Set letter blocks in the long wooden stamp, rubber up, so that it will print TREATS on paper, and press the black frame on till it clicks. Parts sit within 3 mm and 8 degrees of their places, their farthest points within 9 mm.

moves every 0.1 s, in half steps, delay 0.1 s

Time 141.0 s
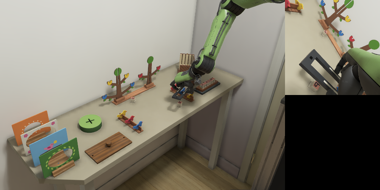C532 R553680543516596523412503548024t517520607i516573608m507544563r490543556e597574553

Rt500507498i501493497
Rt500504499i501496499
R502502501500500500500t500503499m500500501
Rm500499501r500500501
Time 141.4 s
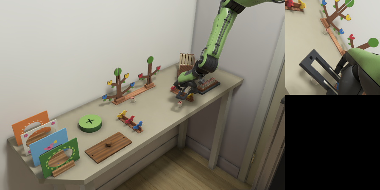C532 R556680542517596522412504548025t517520607i517573608m507545562r490543556e598573554

Ri500496499
Rm500499501 B499500496
B494500483
B488500465
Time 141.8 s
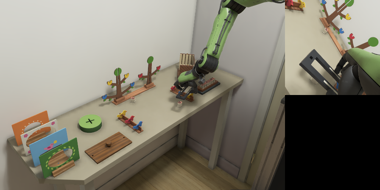C532 R557680543517596522413504549024t517520607i516574608m507544564r490543557e599573554

R504500506 B483501449
B479501438
R505498504 B477501433
B477501435
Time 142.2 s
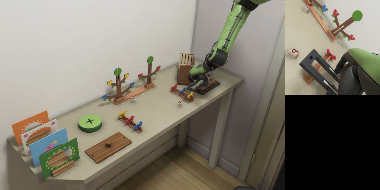C532 R577680564521596519422505562024t517520607i516574608m507544564r490543557e617573566

B480501441
B484501452
B489501468
R497500497 B495500486
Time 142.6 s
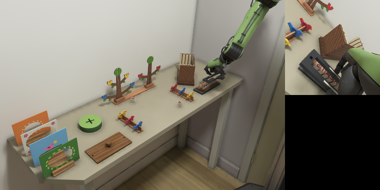C532 R602680581523596515433504574024t517520607i516574608m507544564r490543557e643572578

R495500496
hold
hold
hold
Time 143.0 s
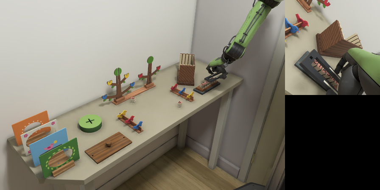C532 R602680582524596515433504575024t517520607i516574608m507544564r490543557e647572579

hold
hold
hold
hold
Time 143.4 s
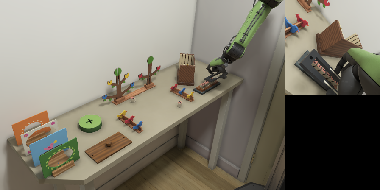C532 R603680582523596515433504575024t517520607i516574608m507544564r490543557e646572579

R493504510
R486508525502498501500
R480512538504496501500
R473514546504496501500
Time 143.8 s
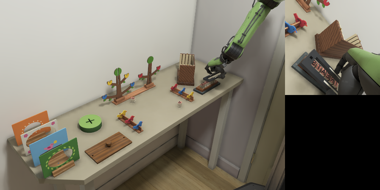C532 R601681585523596517433503574024t517520607i516574608m507544564r490543557e646573579

R473512544504496501500
R480508538504496501500
R488502524
hold
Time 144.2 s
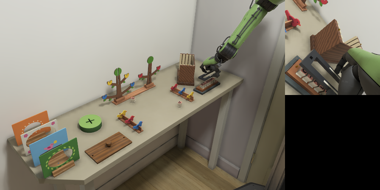C532 R596684594522596519431501572024t517520607i516574608m507544564r490543557e644576578

hold
hold
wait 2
R500504500
R500514500e500514500
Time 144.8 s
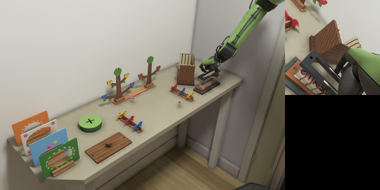C532 R596683595522596520431501572024t517520607i516574608m507544564r490543557e644576578

R500524500e499524502
R501524498e499524502
R500514500
R500502500t499503499
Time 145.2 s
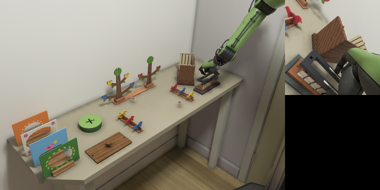C532 R596688595522596520431501572024t517520607i516574608m507544564r490543557e644580578

hold
hold
hold
R500490500
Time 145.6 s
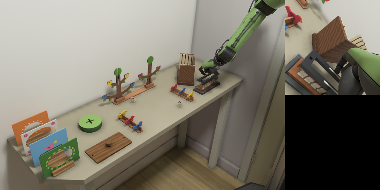C532 R596688595522596520431501572024t516520606i516574608m507544564r490543557e644580578

R502478501501500503500
R502476501
R501484498501502503500
R501492498
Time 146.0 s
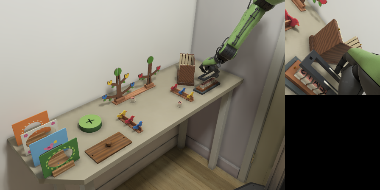C532 R596684595520596520431500572024t516520606i516574608m507544564r490543557e642576580

hold
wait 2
R500498500
R500496500
R500496500
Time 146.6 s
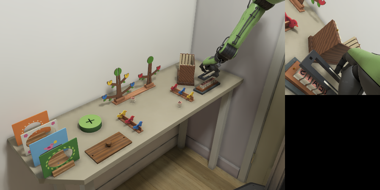C532 R596683595520596520431499573024t516520606i516574608m507544564r490543557e641575580

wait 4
R500500500
hold
R500502500
R500504500e497504501
